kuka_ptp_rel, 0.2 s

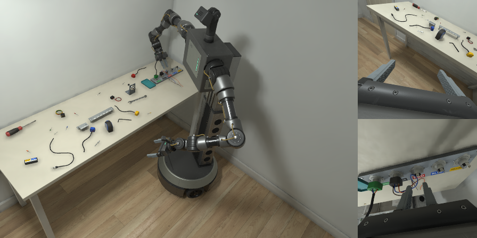R joints 40 87 -97 83 -58 35 -42, 125 -576 83, -32 54 -78, -86 -51 0, 28. L joints -9 63 -21 109 -17 -6 -127, 467 371 122, 68 -47 -55, -55 -83 3, 110. Torso joints 861. Base. Camera 791 1438 1404, -30 -68 -67, -95 29 12

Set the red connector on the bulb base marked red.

R: PTP_REL {A1 -0.20, A2 0.01, A3 -0.09, A4 0.28, A5 0.45, A6 -0.12, A7 0.28}
